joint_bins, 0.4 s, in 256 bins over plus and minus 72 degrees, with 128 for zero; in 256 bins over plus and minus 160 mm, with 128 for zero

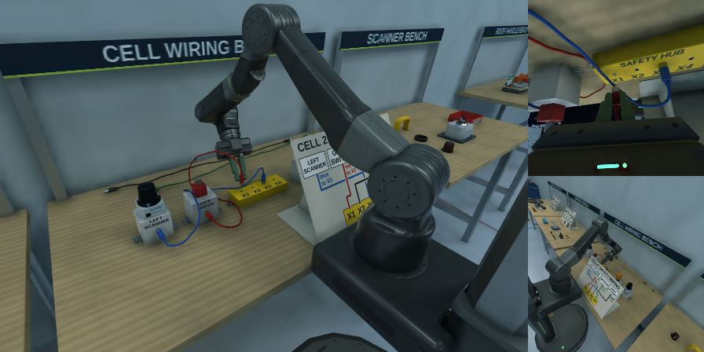R joints -12 63 62 17 96 20, 522 99 90, -69 16 -71, -23 -97 0, 13. Torso joints 544. Base. Camera -154 504 553, 69 -51 -51, -59 -81 2

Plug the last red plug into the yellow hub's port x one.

128 130 127 128 127 128 1 128 128 128 128
